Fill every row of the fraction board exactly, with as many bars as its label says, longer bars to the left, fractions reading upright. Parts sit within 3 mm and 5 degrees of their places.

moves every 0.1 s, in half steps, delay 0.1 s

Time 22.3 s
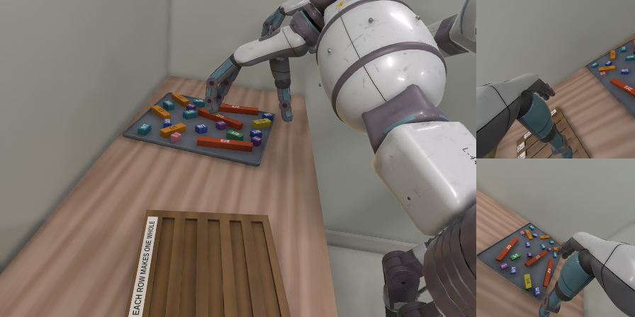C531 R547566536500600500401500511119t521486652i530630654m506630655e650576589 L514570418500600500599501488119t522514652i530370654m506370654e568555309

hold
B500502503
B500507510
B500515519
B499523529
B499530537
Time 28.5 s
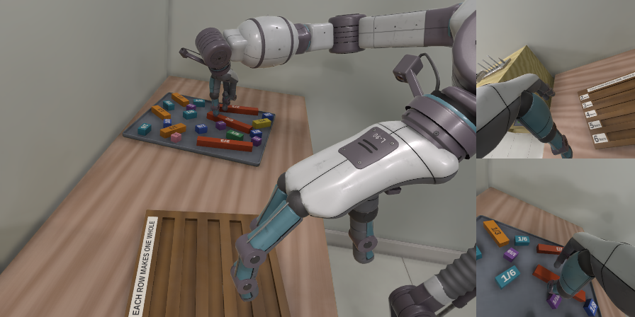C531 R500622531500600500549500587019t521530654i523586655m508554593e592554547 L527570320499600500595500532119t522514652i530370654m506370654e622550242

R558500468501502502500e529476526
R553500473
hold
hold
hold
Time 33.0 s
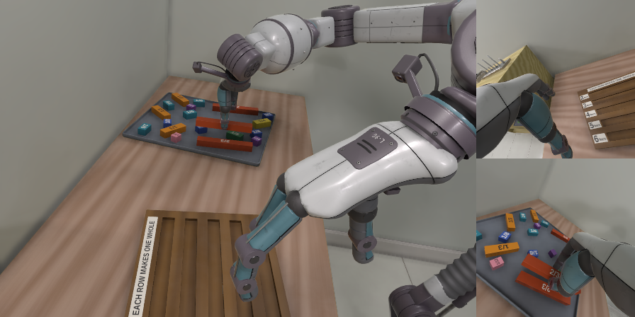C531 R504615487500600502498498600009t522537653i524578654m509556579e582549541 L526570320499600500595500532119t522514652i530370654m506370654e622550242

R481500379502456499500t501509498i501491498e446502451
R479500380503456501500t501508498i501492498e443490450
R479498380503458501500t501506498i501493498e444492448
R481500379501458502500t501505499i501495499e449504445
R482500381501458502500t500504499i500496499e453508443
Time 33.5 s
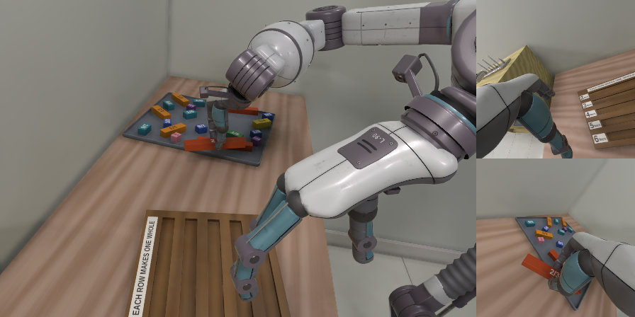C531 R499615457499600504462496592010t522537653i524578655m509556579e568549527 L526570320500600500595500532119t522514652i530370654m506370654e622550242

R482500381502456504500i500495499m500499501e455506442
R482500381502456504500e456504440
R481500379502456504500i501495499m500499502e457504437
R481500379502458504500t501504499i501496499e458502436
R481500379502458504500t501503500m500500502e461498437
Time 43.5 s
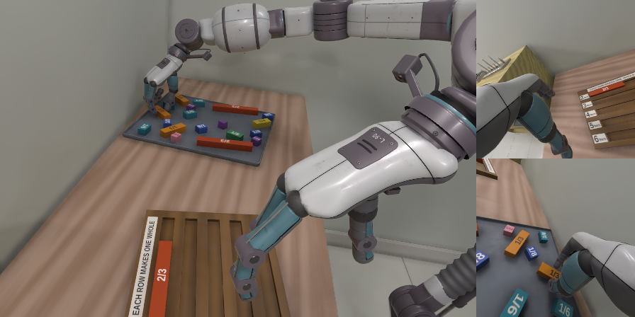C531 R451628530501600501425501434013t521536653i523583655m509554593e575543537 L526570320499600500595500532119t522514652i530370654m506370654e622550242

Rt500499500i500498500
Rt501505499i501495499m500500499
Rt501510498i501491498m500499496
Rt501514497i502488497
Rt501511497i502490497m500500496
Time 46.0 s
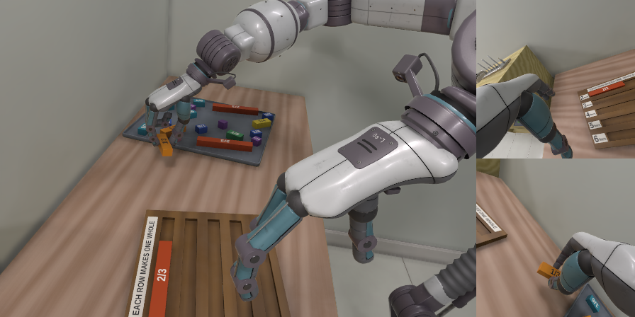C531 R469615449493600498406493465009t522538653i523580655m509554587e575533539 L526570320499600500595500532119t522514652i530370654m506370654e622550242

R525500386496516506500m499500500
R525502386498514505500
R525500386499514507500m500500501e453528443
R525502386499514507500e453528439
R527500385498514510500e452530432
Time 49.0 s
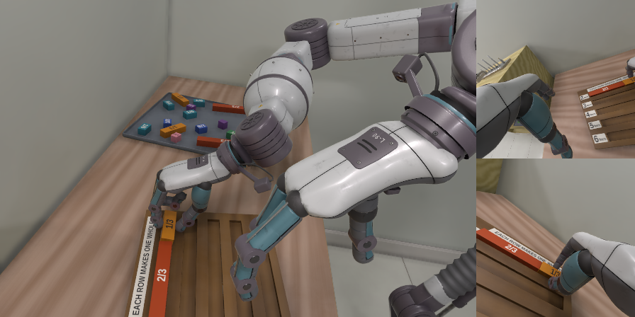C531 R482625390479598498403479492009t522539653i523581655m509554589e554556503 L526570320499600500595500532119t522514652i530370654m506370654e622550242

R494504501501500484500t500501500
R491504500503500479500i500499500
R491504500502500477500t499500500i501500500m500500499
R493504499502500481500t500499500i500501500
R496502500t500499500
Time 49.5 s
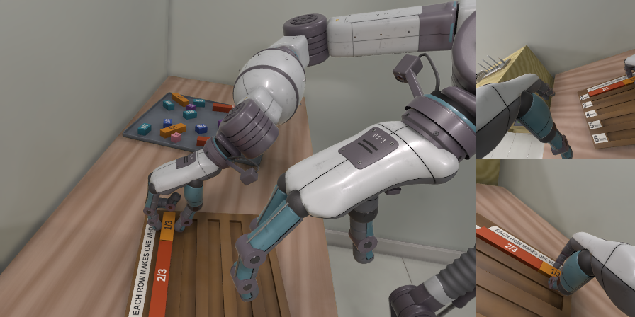C531 R481626390495600499400495492010t521538653i523582655m509554589e551553500 L526570320499600500595500532119t522514652i530370654m506370654e622550242

Rt500498500
Ri500501500
Rt500496500i500503500
Rt500495500
R500498500i500501500
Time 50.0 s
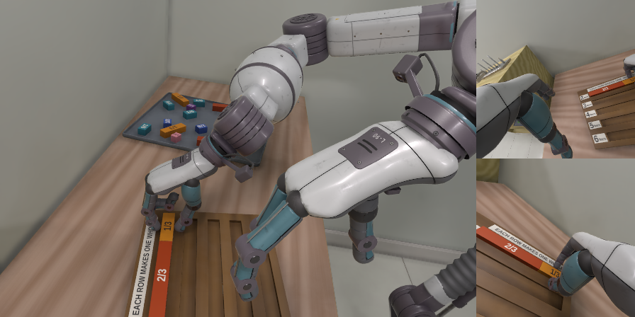C531 R481626390496600499400496492014t521535653i523585655m509554589e551552500 L526570320499600500595500532119t522514652i530370654m506370654e622550242

R500486500
R501472502500498500500e497480508
R503454514500492500500m500500502
R507448532500486500500t500499500i499501500m500500503
R513458556500478500500t500498500
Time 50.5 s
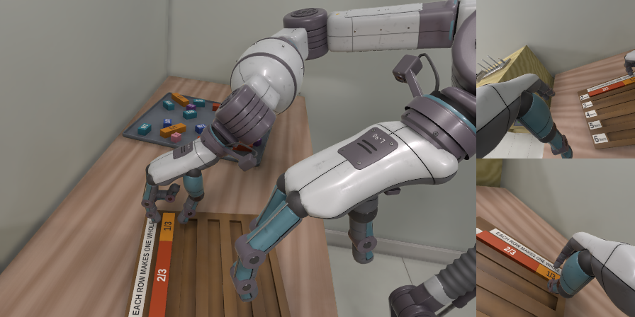C531 R481619393496600500401496487017t521532653i523585655m509554591e552548505 L526570320499600500595500532119t522514652i530370654m506370654e622550242

R519472573499470498500m500500502e542466586
R522488592499462498500t500498500e556464602
R526496604499456498500e566462608
R527502610499454498500e573464604
R529500609499454498500e576462596
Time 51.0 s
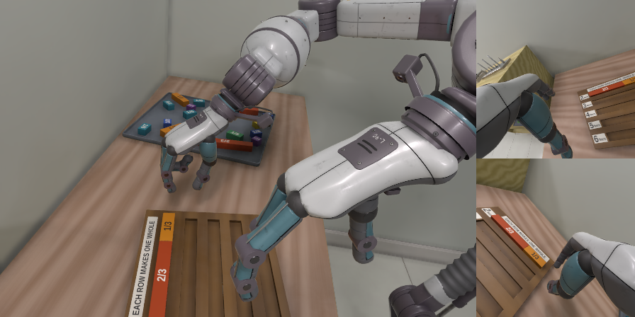C531 R487615415497600499410496456019t521530653i522585655m509554592e566539528 L526570320499600501595500532119t522514652i530370654m506370654e622551242

R527498610499454498500e575458585
R529504609501454497500e569462573
R526500608499454498500e567466565
R527502605498454496500
R524500604501456497500
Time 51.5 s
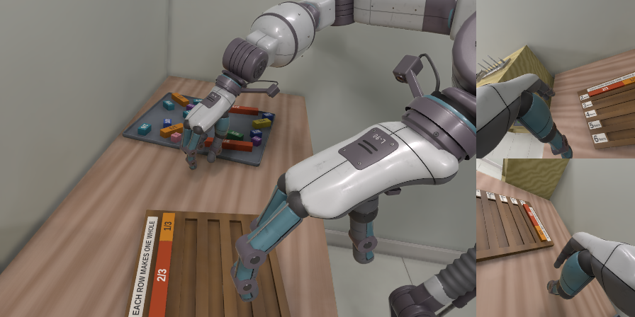C531 R494615442498600498434497425019t521530653i522585655m509554592e583531546 L526570320499600501595500532119t522514652i530370654m506370654e622551242

R526500604501456497500
R527500605501454497500
R528502607501454497500
R526508608503454496500e535498520
R526518608503454496500e525500514
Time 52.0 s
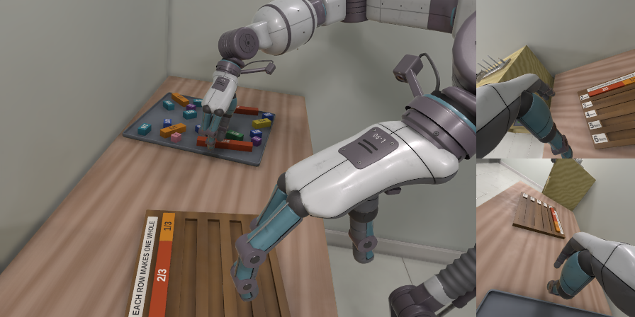C531 R501615468499600499466498406019t521530653i522585655m509554592e596530555 L527570320499600500595500532119t522514652i530370654m506370654e622550242

R524526600503456496500e515502508
R524534591503460496500
R518528570501470497500
R513526552501478497500
R507518528502488499500
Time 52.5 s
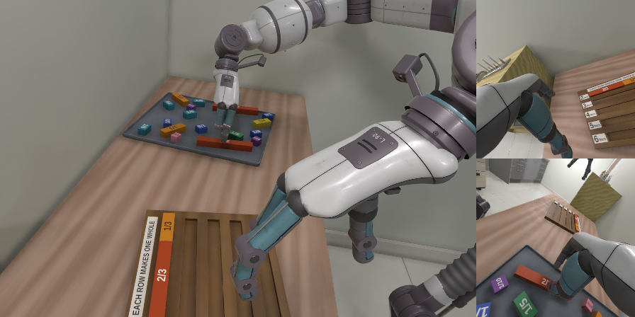C531 R506621488500600499496499400019t521530653i522585655m509554592e599531557 L526570320499600500595500532119t522514652i530370654m506370654e622550242

R502508513502494499500
R501502502
hold
hold
R500512500
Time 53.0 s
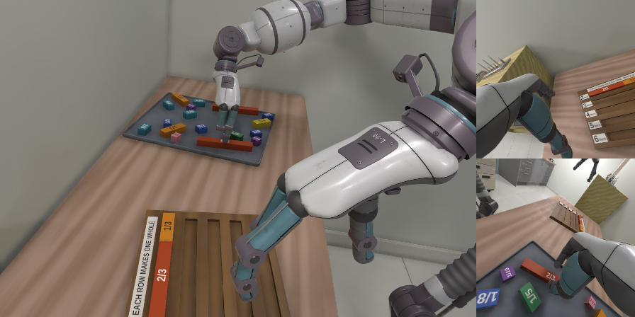C531 R506622489500600500498500400019t521530653i522585655m509554592e599531556 L526570320499600500595500532119t522514652i530370654m506370654e622550242

R501522497502500499500
R501528497
R500522500t500502500i500497500
R501518502t500505500i501493500
R500512500i501494500
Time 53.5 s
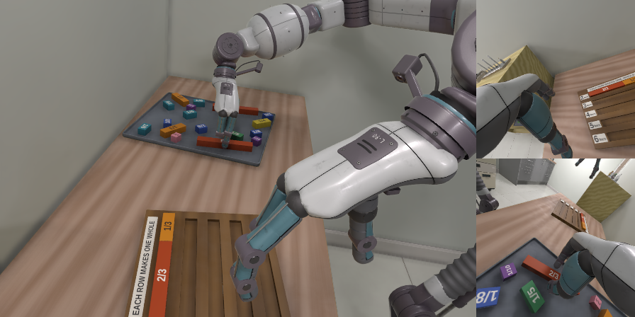C531 R506628489501600501498501400016t521532653i523583655m509554592e598533555 L526570320499600500595500532119t522514652i530370654m506370654e622550242

R500508500t500504500
Rt500501500i500497499
Rt501505499i501493498m500500499
Rt501510498i502488497m500499496
Rt501511497i502489497
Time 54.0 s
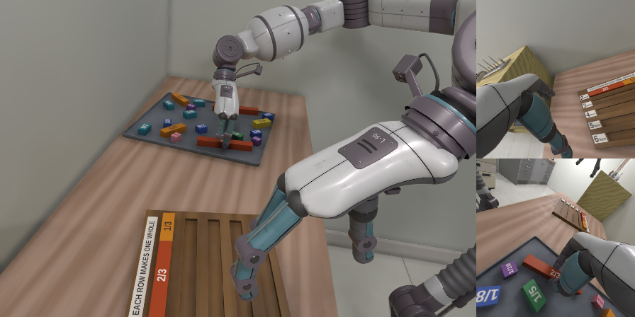C531 R506629489501600501498501400009t522536653i524577654m509554591e597534555 L526570320499600500595500532119t522514652i530370654m506370654e622550242

Rm500500496
Rt501508498i501492498m500500496
R500492500t501506499i501494499m500500496
R500480500m500500496
R498464492501502502500t500505499i500495499m500500496
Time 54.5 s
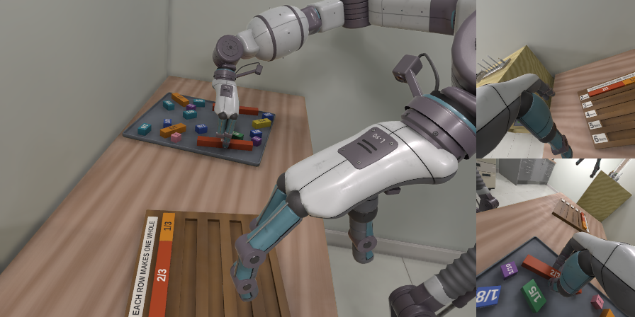C531 R506627489501600501499501400009t522536653i524577655m509554584e598533555 L526570320499600500595500532119t522514652i530370654m506370654e622550242

R497450477500508500500t500503499i500496499
R497446454500516500500t500502499i500497499m500501499e503476505
R495452433500522500500t501501500i500498500m500501502
R491466412498528501500i500499500m500501504
R490482397498534501500m500500504
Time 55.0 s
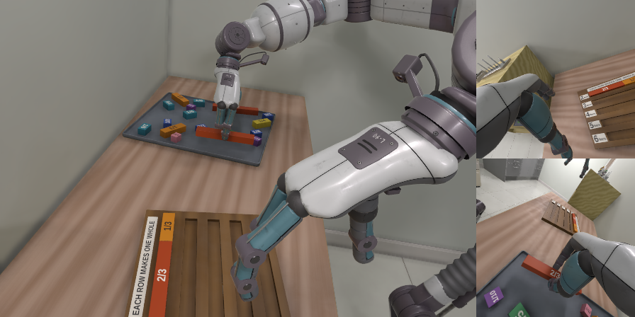C531 R505616476500600501484501401011t522535653i523577655m509555584e598529556 L526570320499600500595500532119t522514652i530370654m506370654e622551242

R490496388498538501500m500500504
R491500386498540501500t500501500e465496480
R488500385496540502500m500500503
R488498385495538503500
R490500384495538503500t500501500i500499500m500500502
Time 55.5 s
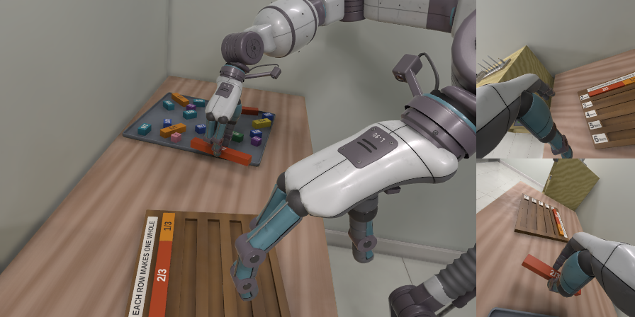C531 R502615448500600499453499412011t522534653i523577655m509554589e588529550 L526570320499600500595500532119t522514652i530370654m506370654e622550242

R491500386496538505500
R489500386496540505500m500500501
R491502386496540505500i500499499e441526447
R490502384496540506500t500503500i500502500m499500503e438534440
R488502385496540506500i500503500
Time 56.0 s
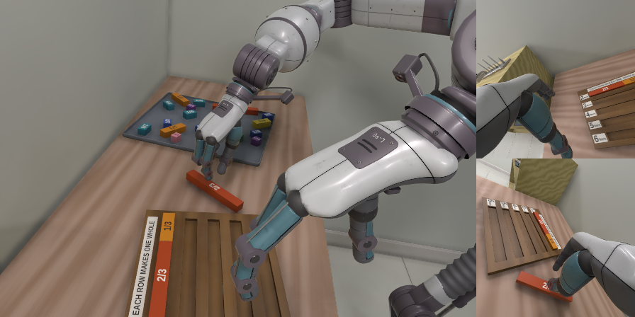C531 R500615420497600496427495432010t522535653i524577655m509554591e574534538 L526570320499600500595501532119t522514652i530370654m506370654e622550242

R491504386495540507500
R488500385496540509500
R491502386496540509500e437556402
R490502384497538508500e436550391
R490502384498538510500e439552381
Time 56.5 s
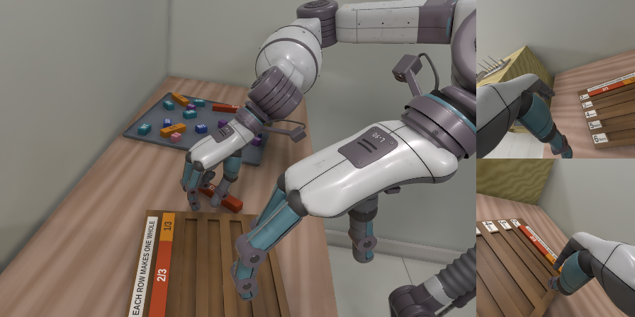C531 R497615392491599494409489461009t522537653i524579655m508554593e559547516 L526570320499600500595500532119t522514652i530370654m506370654e622551242

R492504383498540510500e444554369
R493510389498538510500e452552367
R494518400498534510500e462548373
R495524420500528509500e476542391
R497526441502522508500e486534415
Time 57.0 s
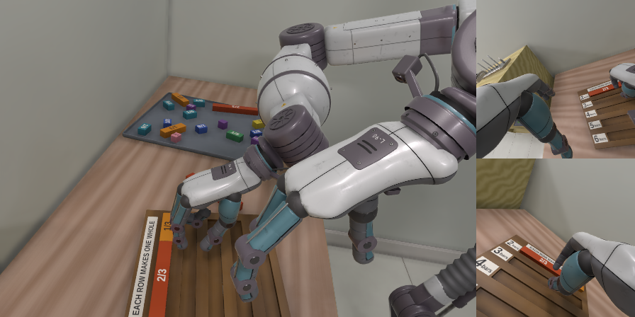C531 R495618366482598496402482489009t522537653i524579655m508554593e548559486 L526570320500600500595500532119t522514652i530370654m506370654e622551242

R497520463501514506500
R499514485501506502500
hold
hold
hold
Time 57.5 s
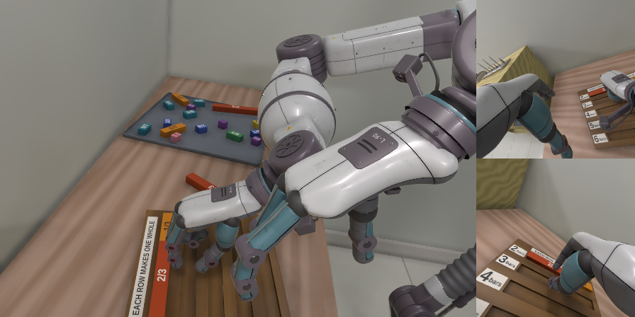C531 R495620361480598497402480495009t522537653i524579655m508554593e547562479 L526570320499600500595500532119t522514652i530370654m506370654e622550242

R503488514500494500500
R503476532500488500500
R503472559500480500500e514470580
R506480578499474498500t499499500e523464603
R509488597501468497500t499495500i499504500e537460625
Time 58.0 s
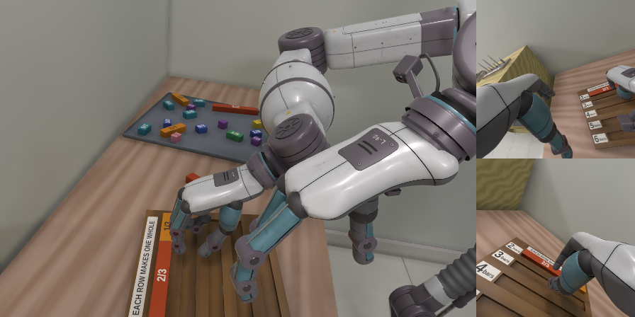C531 R495616371480598495404480483009t522537653i524579655m508554593e550557493 L526570320499600501595500532119t522514652i530370654m506370654e622550242

R510496607502464495500t500493500i499507500e550458634
R511500614501460493500e559450634
R509500614503460492500e562444626
R509504614503460489500e562442612
R508506613505460488500e561440597
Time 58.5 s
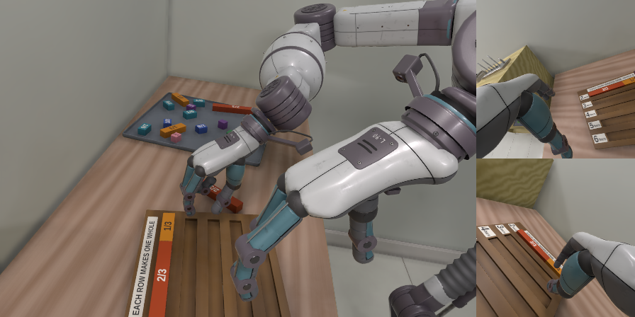C531 R498615398487599493413485452019t522531653i523586655m508554593e563545523 L526570320499600500595500532119t522514652i530370654m506370654e622551242

R508512613505460488500e558438583
R509520610507460487500e551440568
R509528601508464489500e539450550
R506528587508468489500
R504526565509476491500
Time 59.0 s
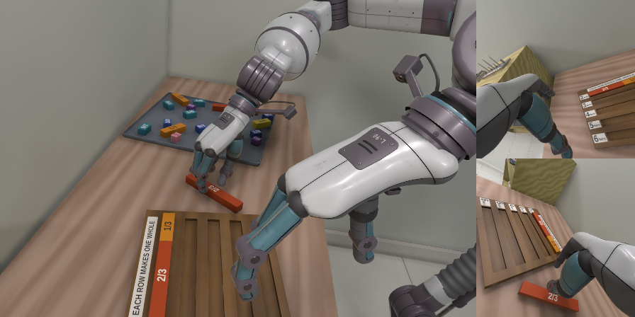C531 R501620423497600497432495427019t522531653i523586655m508554593e575532539 L526570320499600500595500532119t522514652i530370654m506370654e622550242

R501524547507482492500
R502516526
hold
hold
hold
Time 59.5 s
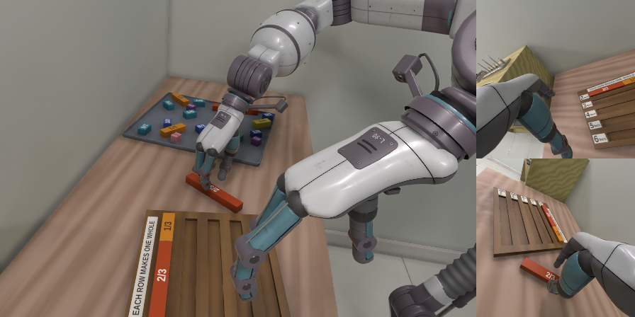C531 R501623430500600500438500422019t522531653i523586655m508554593e576531541 L526570320499600500595500532119t522514652i530370654m506370654e622550242

hold
R499512498
R501522497
R502526499
R500522500t500503500i500497500
R498516501t500507500i501494500
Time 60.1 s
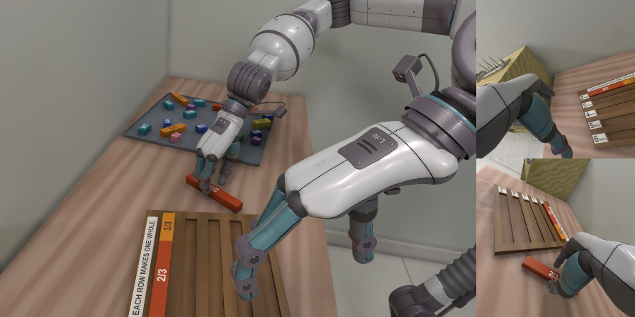C531 R501628430501600500437500422018t522531653i523585655m508554593e576533540 L526570320499600500595500532119t522514652i530370654m506370654e622550242

R500514500i501494500
Rt500508498i501492498m500500499
R500504500t501516496i502484496m501499496
R500502500t499500500i499499500m501500500
Rt500501500i500498500m500500501
